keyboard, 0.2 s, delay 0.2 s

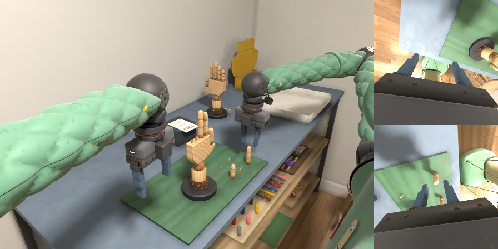R 213 497 871, 0 100 0, 77 0 -63, 38. L -85 397 520, 0 100 0, 54 0 84, 81. Camera 603, -1 44 90, 100 3 0

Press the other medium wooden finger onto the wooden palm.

R> f18
